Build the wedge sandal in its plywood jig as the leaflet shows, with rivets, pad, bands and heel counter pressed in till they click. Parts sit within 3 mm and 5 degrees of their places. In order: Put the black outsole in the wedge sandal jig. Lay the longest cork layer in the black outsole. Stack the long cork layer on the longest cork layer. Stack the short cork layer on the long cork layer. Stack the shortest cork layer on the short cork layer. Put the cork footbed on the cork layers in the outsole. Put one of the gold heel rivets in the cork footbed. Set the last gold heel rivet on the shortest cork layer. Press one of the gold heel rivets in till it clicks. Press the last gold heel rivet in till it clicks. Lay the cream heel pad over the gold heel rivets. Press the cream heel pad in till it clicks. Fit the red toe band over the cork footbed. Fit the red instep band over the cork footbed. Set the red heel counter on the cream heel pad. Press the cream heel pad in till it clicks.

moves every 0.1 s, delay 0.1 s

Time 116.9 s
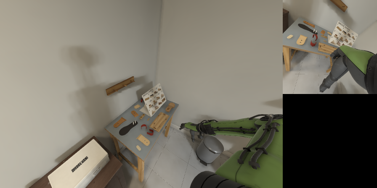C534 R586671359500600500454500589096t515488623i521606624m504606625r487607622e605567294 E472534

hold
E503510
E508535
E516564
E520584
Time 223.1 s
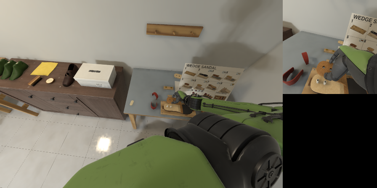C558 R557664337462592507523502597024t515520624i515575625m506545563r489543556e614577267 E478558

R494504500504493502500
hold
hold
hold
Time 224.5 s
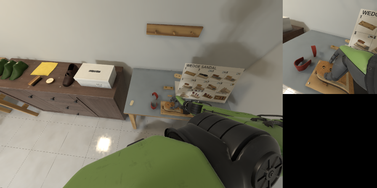C558 R554669329459591503511502599024t515520624i515575625m506545563r489543556e613582260 E478558

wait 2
R500500500
R500501500
R500502500
R500502500
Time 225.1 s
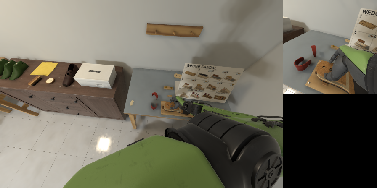C558 R555670329458591503511502599024t515520624i515575625m506545563r489543556e613583259 E478558

R500503500
R499503500
R499504500e499506498
R500504500e500505500
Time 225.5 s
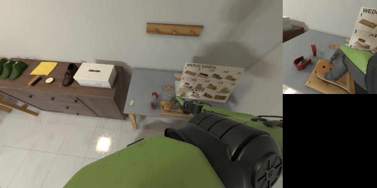C558 R555670329458591503511502599024t515521624i515575625m506545563r489543556e613583259 E478558

R500505500e500505500
R500505500e500505499
R500505500e500506499
R499504500e500505500
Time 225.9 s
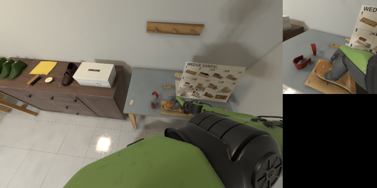C558 R555670329458591503511502599024t515521624i515575625m506545563r489543556e613583259 E478558

R499504500e500505500
R500503500e500504499
R500503500e500503499
hold
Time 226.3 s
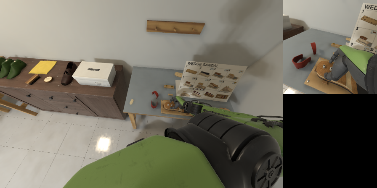C558 R555669329458591503511502599024t515521624i515575625m506545563r489543556e613582259 E478558

R500501500
R500501500
hold
hold
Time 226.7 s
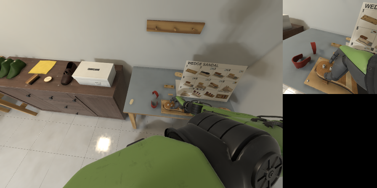C558 R555669329458591503511502599024t515521624i515575625m506545563r489543556e613582260 E478558

hold
Rt500510498i501490499r500500501
Rt500503499i500496499m500499504r501498504
Rt500495500i500503500m500500506r501499505
Rt500493500i500506500m500498508r500498507
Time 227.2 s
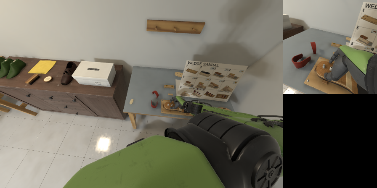C558 R555669329458591503511502599024t515520624i515575625m506544566r490542559e613582260 E478558

Rt500493500m500500507r500498507
Rm500500505
Rr500500502
hold
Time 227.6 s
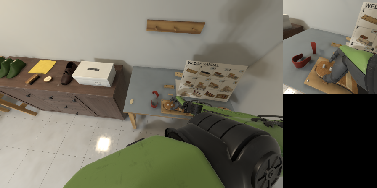C558 R555669329458591503511502599034t515513624i515581625m506543574r490540566e613582260 E478558

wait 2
R500493501498502497500
R500485502497504493500
R499478501496505490500
R499475500496505489500
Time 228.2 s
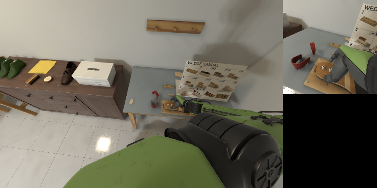C558 R555666330463593502514504599034t515513624i515581625m506543574r490540566e614578264 E478558

R497477499497505491500
R497483498499504493500
R498491498
hold
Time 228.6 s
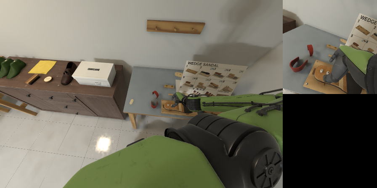C558 R555658329476597500522505597034t515513624i515581625m506543574r490540566e614565278 E478558

hold
R500500500
hold
Rt515508501i500511500m500500505r500500501
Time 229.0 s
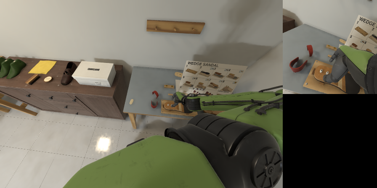C558 R554657329477597501522505597034t515513624i515581625m506543574r490540566e613564280 E478558

Rt541528494i502528496m498511531r500499516
Rt551550478i507550481m497554550r497525547
Rt535564462i508547475m498597527r493577546
Rt498565455i508528481m500594492r493597514
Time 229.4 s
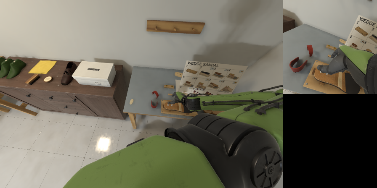C558 R554657329477597500522505597031t557540618i518612620m504558611r489541590e613564280 E478558

Rt484542470i505510491r496571486
Rt489517488i503504495m501511492
Rt497500501i498492507m500492506r500508492
Rt498485510i491464524m499455520r501480512
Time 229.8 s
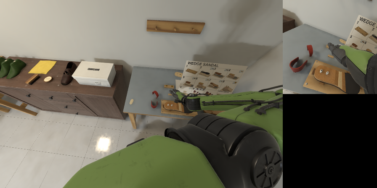C558 R554657329477597500522505597028t559602575i526641600m504650606r482639604e613564280 E478558

Rt489472513i490431528m500413501r504430513
Rt477461507i495424514m502411463r507406479
Rt470458495i500445501m503447454r506431452
Rt478472493r503474455
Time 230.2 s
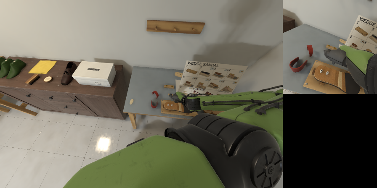C558 R554657329477597500522505597000t545575589i516575629m504558608r487566613e613564280 E478558

Rt488485495
Rt494495499m500500494r500500493
R501499501500501499500t497497499i500498500
R508494506502504494500t498498499
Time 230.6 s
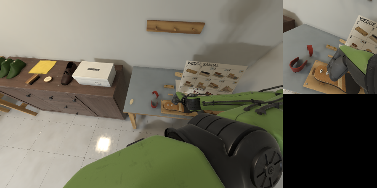C558 R554657329477597501522505597000t523546581i517549625m506543578r490540568e613564280 E478558

R517488512505508489500
R527481519509513484500
R535475523511516482500e495489515
R542479525511516483500e493483521
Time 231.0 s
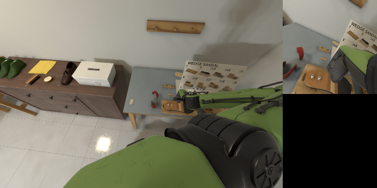C558 R562652334492599510533494594000t521544581i517547624m506544575r490540566e613562282 E478558

R547484528510515484500e495490513
R549484526510515485500
R549478522511516485500
R546470517512518484500
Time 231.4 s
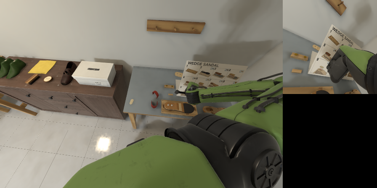C558 R582644346519595523549470582000t521544581i517547624m506544575r490540566e611558287 E478558

R541464514513518484500
R532468509511515487500
R523474506508511489500
R513484502505506494500
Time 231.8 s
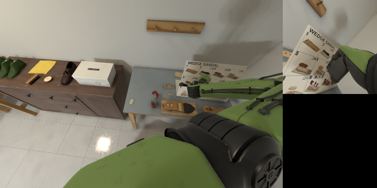C558 R600631353545584531558446561000t521544580i517547624m506544575r490540566e611558287 E478558

hold
hold
hold
B500500501
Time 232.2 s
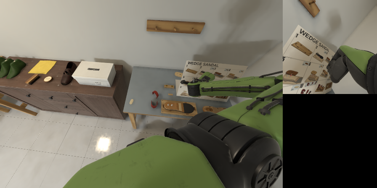C558 R604627353551580532558441555000t521544580i517547624m506544575r490540566e611557288 E478558

B500500509
B500500523
B500500540
R498499501 B500500554
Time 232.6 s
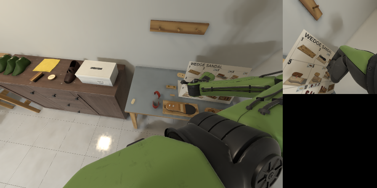C558 R604627353551580532558441556000t521544580i517547624m506544575r490540566e611557287 E478558

B500500564
B500500569
R499500500 B500500569
B500500564
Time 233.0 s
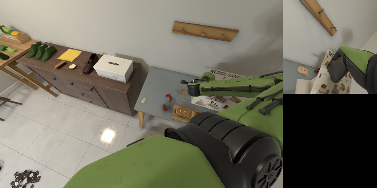C558 R604627353551580532558441556000t521544580i517547624m506544575r490540566e612557285 E478558

B500500556
B500500543
R501500499 B500500528
B500500512
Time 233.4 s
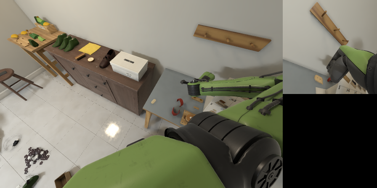C558 R604627353551580532558441556000t521544580i517547624m506544575r490540566e612557287 E478558

R501500498
R501500499
hold
hold
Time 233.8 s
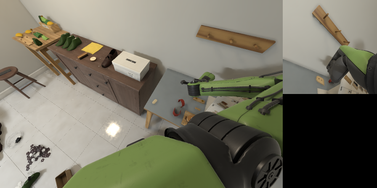C558 R604627353551580532558441556000t521544580i517547624m506544575r490540566e610557289 E478558

hold
R500501500
R500506500e500506500
R500512500e500513500
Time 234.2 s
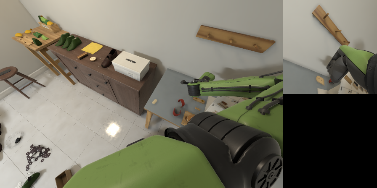C558 R604627353550580532558441556000t521544580i517547624m506544575r490540566e611557288 E478558

R499518500e500518500
R499523500e500520501
R499528500e500521501
R500527500e500522501
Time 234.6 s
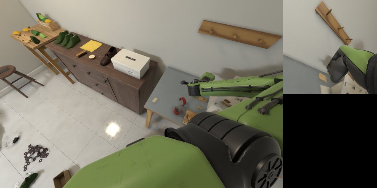C558 R604628353550580532558441556000t521544580i517547624m506544575r490540566e610556289 E478558

R499525500e500522500
R499523500e500523499
R499523501e500523499
R499523501e500523499
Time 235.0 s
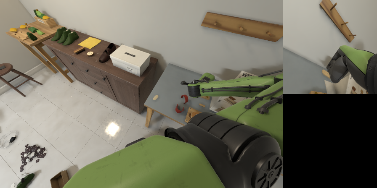C558 R604628353550580532558441556000t521544580i517547624m506544575r490540566e610555289 E478558

R499523500e500522500
R499523500e500522500
R499523501e500523499
R499524501e500523499
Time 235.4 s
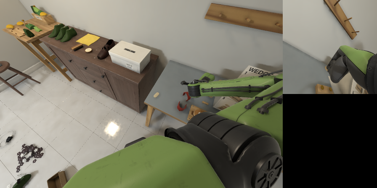C558 R604628353550580532558441556000t521544580i517547624m506544575r490540566e610555289 E478558

R499524500e500523500
R499521500e500523499
R498516500e501523498
R499509500e501516498
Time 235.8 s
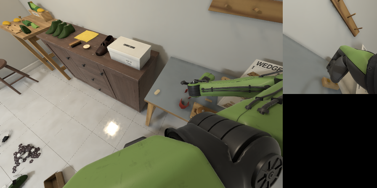C558 R604628353550580532558441556000t521544580i517547624m506544575r490540566e610556289 E478558

Re500505500
R500500500
hold
hold
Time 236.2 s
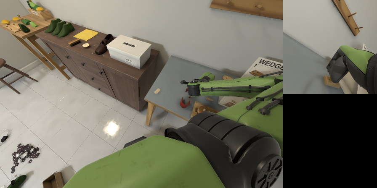C558 R604627353551580532558441556000t521544580i517547624m506544575r490540566e611557288 E478558

R510496509501503498500
R521490518503505497500
R532485525504508497500
R541480528504510497500
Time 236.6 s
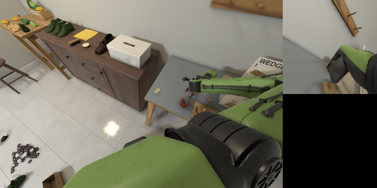C558 R610624358555578531559438551000t521544580i517547624m506544575r490540566e611559287 E478558

R547481527504511497500
R552483523503512498500
R555487519502513501500
R557490514501514503500
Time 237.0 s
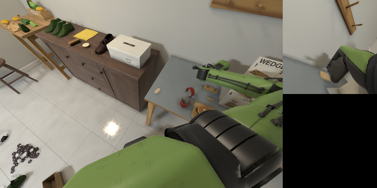C558 R631616369562575524566434537000t521544580i517547624m506544575r490540566e611566285 E478558

R559494507499515504500
R560498502496517507500
R555508497494517511500
R545518492492515515500
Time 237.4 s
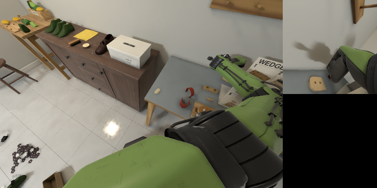C558 R656616372557582506579443522000t521544580i517547624m506544575r490540566e607577288 E478558

R528525492492510516500
R511527495493505514500
R501518497496502508500
hold
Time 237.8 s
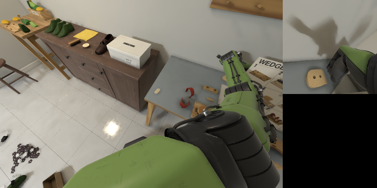C558 R665626368538592490592464517000t521544580i517547624m506544575r490540566e598583298 E478558

R500500499
hold
hold
hold
hold
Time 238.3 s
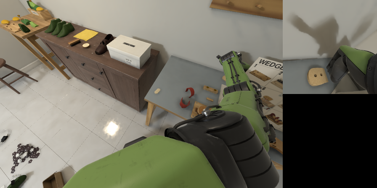C558 R665627368537592490592465516000t521544580i517547624m506544575r490540566e597584299 E478558

hold
hold
R499499500
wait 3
R500511497
R500522495499499500500
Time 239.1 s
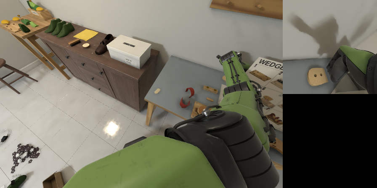C558 R665627368537592490592464516000t521544580i517547624m506544575r490540566e597584299 E478558

R500524495498497500500
R500518498499497500500
R499512499499497501500
R499507500
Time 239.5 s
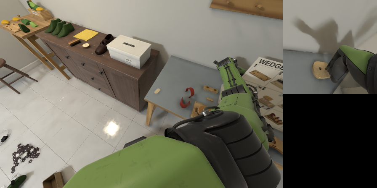C558 R665636366537592490592465520000t521544580i517547624m506544575r490540566e596587298 E478558

R500503500500499500500
R500501500
hold
hold
R493500504499499500500
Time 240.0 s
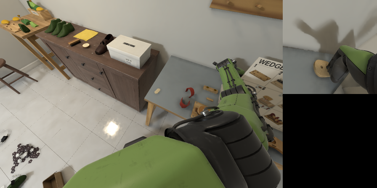C558 R665637366537592490591466522000t521544580i517547624m506544575r490540566e596588298 E478558

R485500508499497501500
R478500511498496501500i500502501
R474500513498494501500
R471500514498493502500
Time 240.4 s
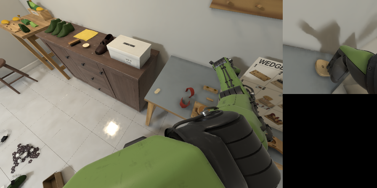C558 R658637370537592490590467527000t521544581i517548625m506544575r490540566e595589298 E478558

R470500514497494502500
R470500513497493502500
R470500511498493501500i500499500
R470500508498494501500i500498499
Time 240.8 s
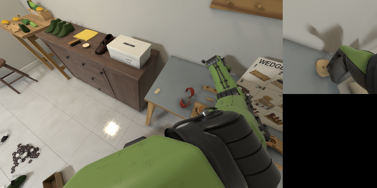C558 R645637375536593490588470537000t521544581i517550625m506544575r490540566e594591297 E478558

R469500506498495502500
R468500502498496501500
R470500497498498501500
R477500492499501501500
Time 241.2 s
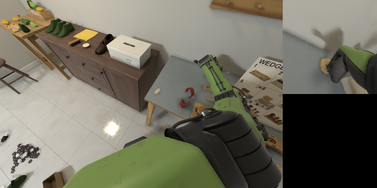C558 R632637377535593490585472544000t521544580i518546624m506544575r490540566e593594296 E478558

R485500490499503500500
R492501493500503500500
hold
hold
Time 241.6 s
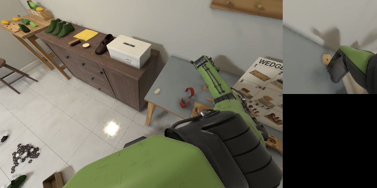C558 R626637374535593488587473542000t521544580i518546624m506544575r490540566e593596294 E478558

hold
hold
R499488500499501499500
R499477500499501498500
R499473500500501497500
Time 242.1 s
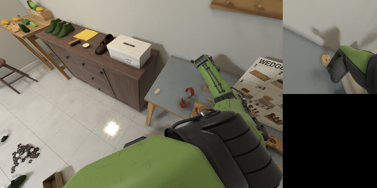C558 R626634374535593487587473541000t521544580i518546624m506544575r490540566e593596295 E478558

R499476499499501498500
R500485499499501499500
hold
hold
